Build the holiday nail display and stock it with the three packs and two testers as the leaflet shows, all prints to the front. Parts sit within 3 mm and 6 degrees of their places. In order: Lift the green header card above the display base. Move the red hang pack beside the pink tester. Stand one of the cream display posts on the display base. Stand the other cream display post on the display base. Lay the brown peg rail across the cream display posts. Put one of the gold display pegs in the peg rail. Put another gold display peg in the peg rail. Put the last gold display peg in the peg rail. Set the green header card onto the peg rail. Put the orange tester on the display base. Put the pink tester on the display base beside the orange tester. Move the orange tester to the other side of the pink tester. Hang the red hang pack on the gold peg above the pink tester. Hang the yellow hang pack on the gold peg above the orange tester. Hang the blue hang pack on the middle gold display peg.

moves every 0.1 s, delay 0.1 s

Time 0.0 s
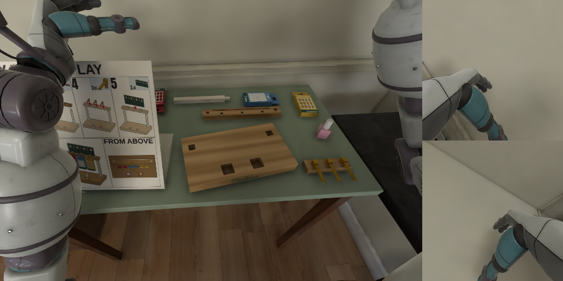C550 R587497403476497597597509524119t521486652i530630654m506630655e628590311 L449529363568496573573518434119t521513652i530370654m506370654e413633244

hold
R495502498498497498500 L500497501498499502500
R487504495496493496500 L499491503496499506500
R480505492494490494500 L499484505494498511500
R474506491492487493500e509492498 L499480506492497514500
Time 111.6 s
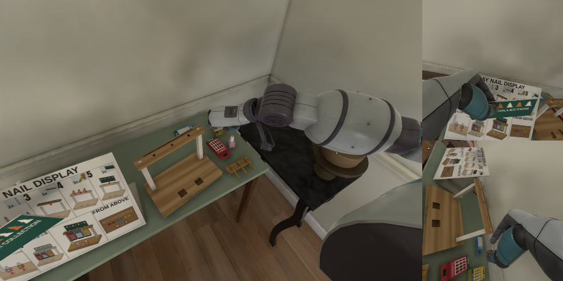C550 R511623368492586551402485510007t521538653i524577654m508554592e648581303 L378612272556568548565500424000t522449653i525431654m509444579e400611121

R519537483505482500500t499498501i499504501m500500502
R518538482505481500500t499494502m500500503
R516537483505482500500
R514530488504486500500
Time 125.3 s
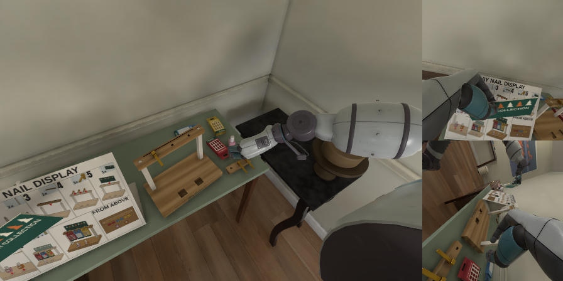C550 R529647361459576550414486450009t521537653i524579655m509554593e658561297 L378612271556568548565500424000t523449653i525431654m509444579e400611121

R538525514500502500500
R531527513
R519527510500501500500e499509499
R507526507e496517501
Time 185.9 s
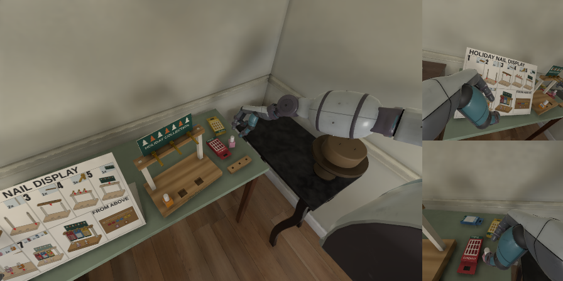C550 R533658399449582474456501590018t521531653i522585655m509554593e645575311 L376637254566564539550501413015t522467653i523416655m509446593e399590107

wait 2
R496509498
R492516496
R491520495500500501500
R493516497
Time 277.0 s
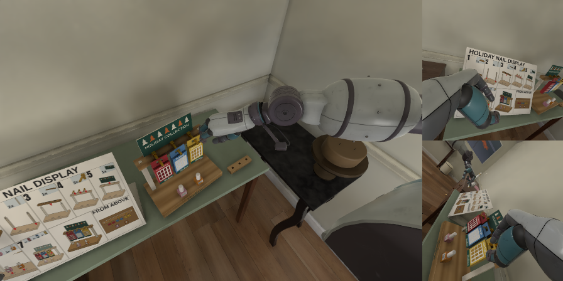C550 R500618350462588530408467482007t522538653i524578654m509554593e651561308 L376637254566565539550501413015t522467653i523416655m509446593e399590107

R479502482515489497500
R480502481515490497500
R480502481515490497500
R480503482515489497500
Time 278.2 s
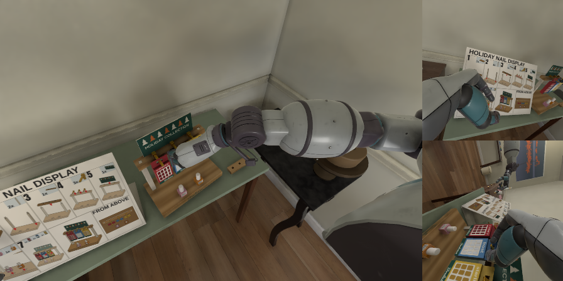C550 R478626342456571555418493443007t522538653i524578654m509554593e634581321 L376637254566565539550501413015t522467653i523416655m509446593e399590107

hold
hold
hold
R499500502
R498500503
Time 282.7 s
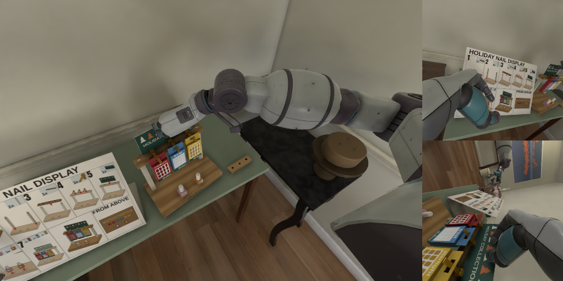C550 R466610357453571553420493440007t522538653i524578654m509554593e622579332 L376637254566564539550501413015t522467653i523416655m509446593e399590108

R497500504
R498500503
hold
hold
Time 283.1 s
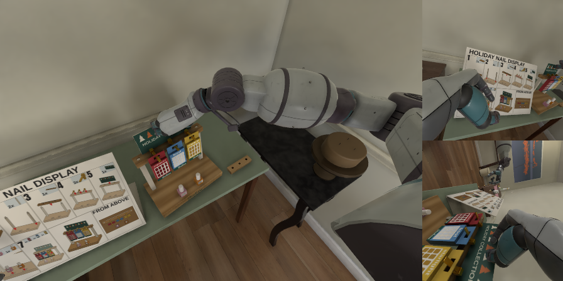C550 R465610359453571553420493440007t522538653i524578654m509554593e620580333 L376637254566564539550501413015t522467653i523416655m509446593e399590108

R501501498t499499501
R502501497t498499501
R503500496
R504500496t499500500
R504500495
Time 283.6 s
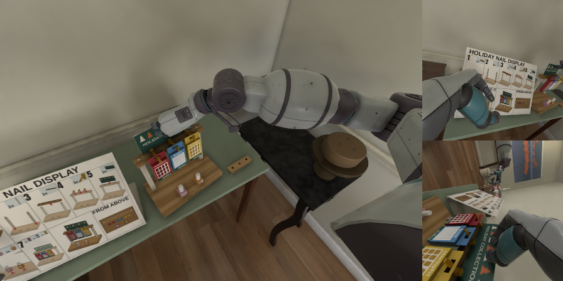C550 R466610357453571553420493440008t521537654i524578654m509554593e621580332 L376637254566564539550501413015t522467653i523416655m509446593e399590108

R503500496
R503500496
R502500497t501500500
R502500498
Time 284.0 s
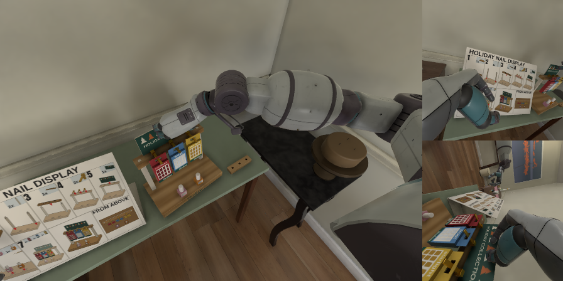C550 R467610356453571553420493440008t521537654i524578654m509554593e623579331 L376637254566564539550501413015t522467653i523416655m509446593e399590108

hold
R501500498
hold
R501500498
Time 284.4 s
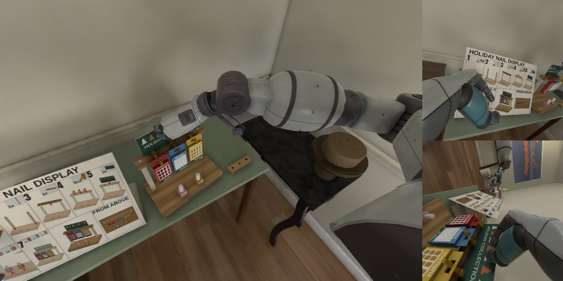C550 R468611355453571553420493440008t522538654i524578654m509554593e624579331 L376637254566564539550501413015t522467653i523416655m509446593e399590108

hold
R501499499
R501500499
R501500498
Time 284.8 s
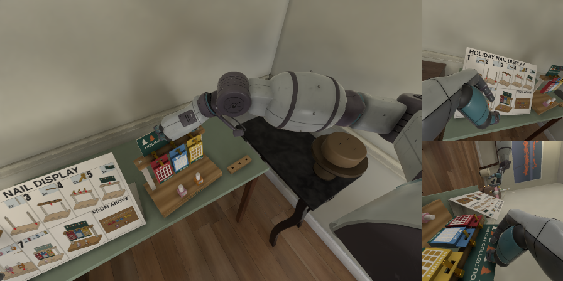C550 R468610354453571553420493440008t522538654i524578654m509554593e624579331 L376637254566564539550501413015t522467653i523416655m509446593e399590108

R501500498
R501500499
R502500499
R504500496
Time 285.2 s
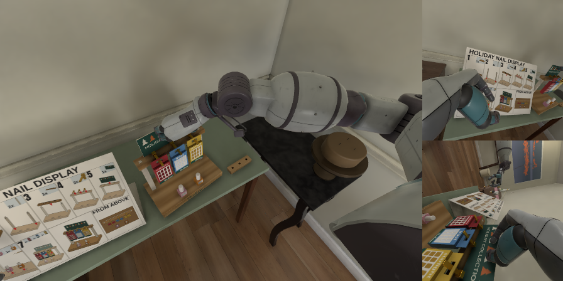C550 R469610353453571553420493440008t522538654i524578654m509554593e625579330 L376637254566564539550501413015t522467653i523416655m509446593e399590108

R506500494
R512501496496503500500
R517502499492506501500
R520503505488508502500
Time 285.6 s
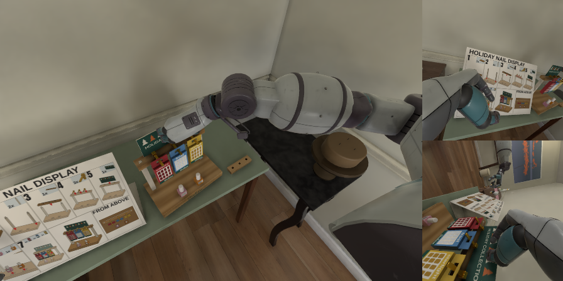C550 R472610352454572552419491442008t522538654i524578654m509554593e628578328 L376637254566564539550501413015t522467653i523416655m509446593e399590108

R522503510485509503500
R522503514484510503500
R522504514484511502500e517486489
R522504514484511502500
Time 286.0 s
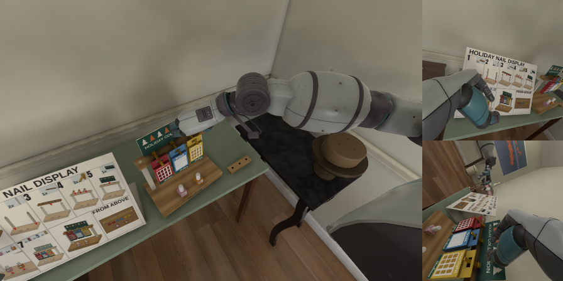C550 R481612355458580543413478456008t522538654i524578654m509554593e636574323 L376637254566564539550501413015t522467653i523416655m509446593e399590108

R522503514485511503500
R523503515485511503500
R523504514484511503500
R523505514484511502500
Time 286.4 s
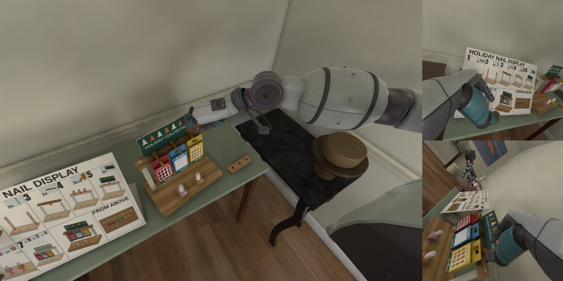C550 R491613360461587530409466478008t522538654i524578654m509554593e642568317 L376637254566564539550501413015t522467653i523416655m509446593e399590107

R523504515485511503500
R523503515485511503500
R523504514485511503500
R523504515485511503500
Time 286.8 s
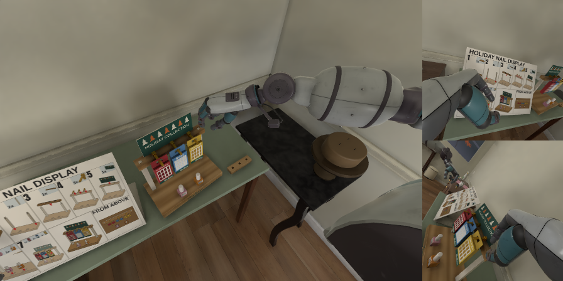C550 R501615366461591516408460502008t522538654i524578654m509554593e648564312 L376637254566564539550501413015t522467653i523416655m509446593e399590107

R523504515484511503500
R523504515484511502500
R523505514484511502500
R524504515485511503500
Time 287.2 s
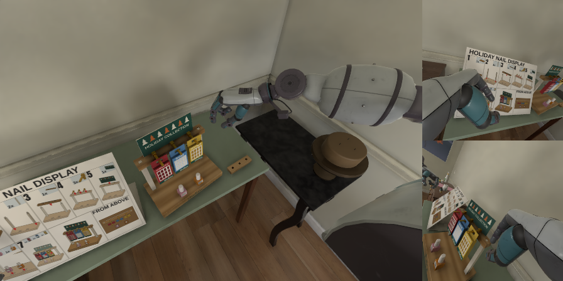C550 R511617371458591501413459526008t522538654i524578654m509554593e651561308 L376637254566564539550501413015t522467653i523416655m509446593e399590107

R524505515485511503500
R524505515485511503500
R524505516485511503500
R524505515484511503500
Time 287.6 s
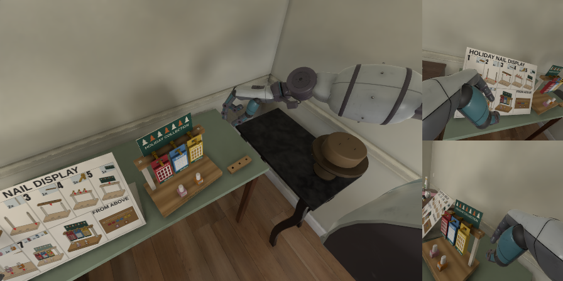C550 R521618377453587488421464549008t522538654i524578654m509554593e654558304 L376637254566564539550501413015t522467653i523416655m509446593e399590107

R524505515484510503500
R524505515485510503500
R524505515485511502500
R524506514484511502500
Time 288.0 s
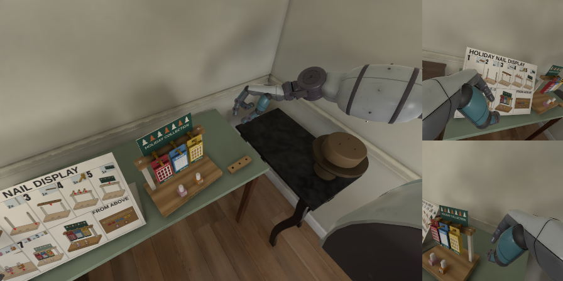C550 R531620383446580476431474568008t522538654i524578654m509554593e656556302 L376637254566564539550501413015t522467653i523416655m509446593e399590107

R524506514484511503500
R524506515485511503500
R523505514485511502500
R520505512487509502500
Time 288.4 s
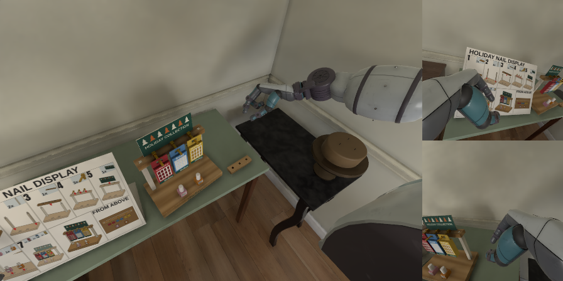C550 R541622389437571468445489583008t522538654i524578654m509554593e657555301 L376637254566564539550501413015t522467653i523416655m509446593e399590107

R515503509491506502500
R508502504495503501500
hold
hold
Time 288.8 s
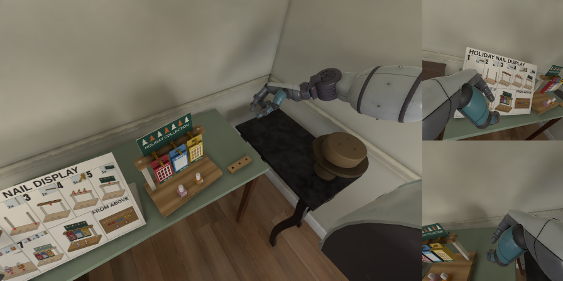C550 R548623393432564464453500588008t522538654i524578654m509554593e657554300 L376637254566564539550501413015t522467653i523416655m509446593e399590107

R499500500
hold
hold
hold
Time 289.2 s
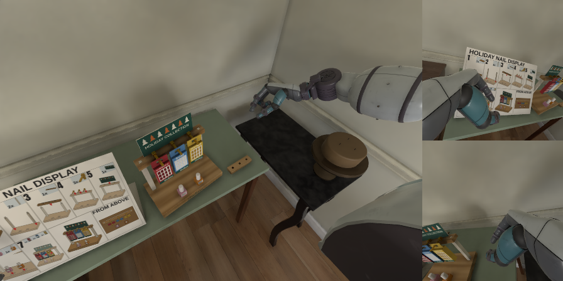C550 R548623393432564464453500588008t522538654i524578654m509554593e657554301 L376637254566564539550501413015t522467653i523416655m509446593e399590107

Rt499497500i499504501 Lt500504500i499496500
Rt500493499i499508500 Lt500508500i499493500
Rt500490499i499510500 Lt500511500i498490500
Rt500489500i499511500 Lt500511500i499489500
Rt500489500i499511500 Lt500511500i499489500
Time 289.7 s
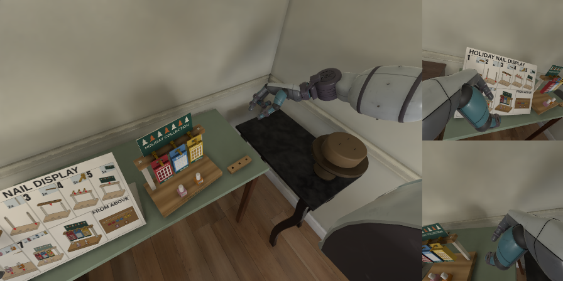C550 R548623393432564464453500588020t521530653i523586655m509554593e657554301 L376637254566564539550501413028t521476653i522408655m509446593e399590107

Rt500489500i499511500 Lt500512500i500489500
Rt500488500i499511500 Lt500512500i500489500
Rt500488500i499511500
Rt500490500i500509500
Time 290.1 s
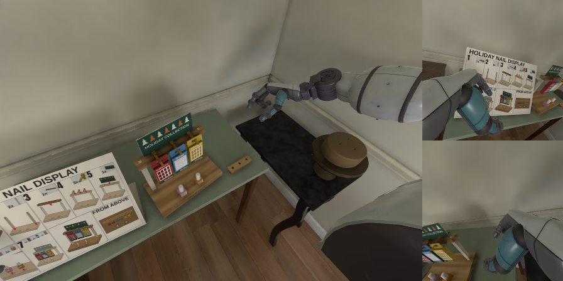C550 R548623393432564464453500588041t521516653i521601655m509554593e657554301 L376637254566564539550501413049t521490653i521394655m509446593e399590107

Ri500506500
hold
hold
hold
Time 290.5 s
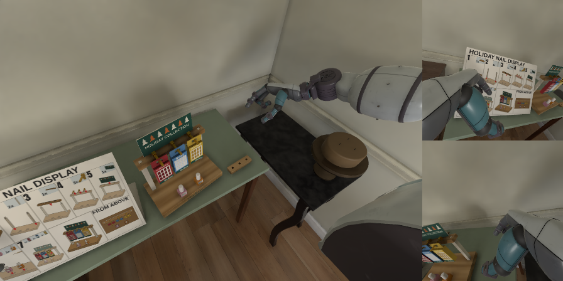C550 R548623393432564464453500588052t521508653i521608655m509554593e657554301 L376637254566564539550501413053t522492653i521392655m509446593e399590107

hold
hold
hold
hold
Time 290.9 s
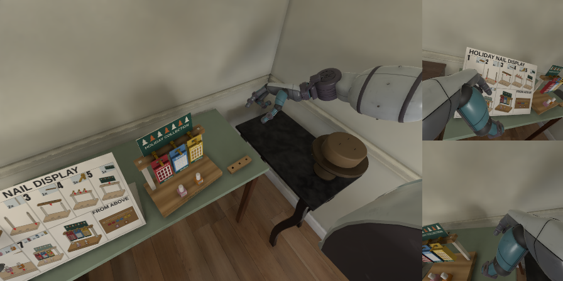C550 R548623393432564464453500588053t521508653i521608655m509554593e657554301 L376637254566564539550501413053t522492653i521392655m509446593e399590107

hold
hold
hold
hold
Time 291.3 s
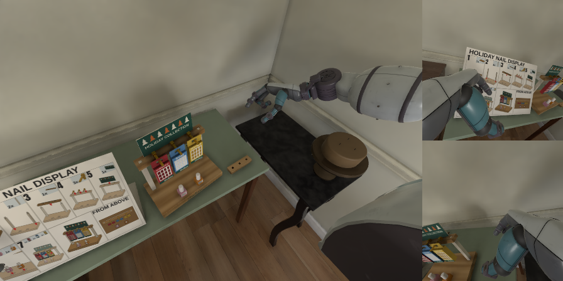C550 R548623393432564464453500588053t521508653i521608655m509554593e657554301 L376637254566564539550501413053t522492653i521392655m509446593e399590107

done
